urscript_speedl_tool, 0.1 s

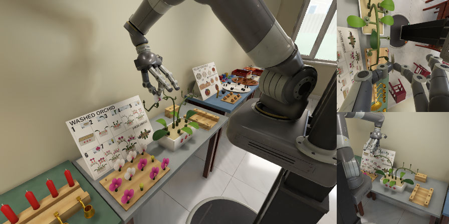R -45 269 684, 32 91 -27, 71 -42 -57, 0, tips 0 -12 174, 30 95 176, 0 10 178, -30 108 170. Base. Camera 642, 1 48 88, 100 -3 0

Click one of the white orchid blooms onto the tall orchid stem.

speedl(in_tool([-0.003, 0.012, -0.024, 0.00, 0.00, 0.00]), a=5)
rq_move(255)
set_thumb([0.000, -0.056, 0.020])
set_index([0.000, 0.000, 0.000])
set_middle([0.000, 0.092, 0.041])
set_ring([0.000, 0.000, 0.000])
set_base([0.000, 0.000, 0.00])
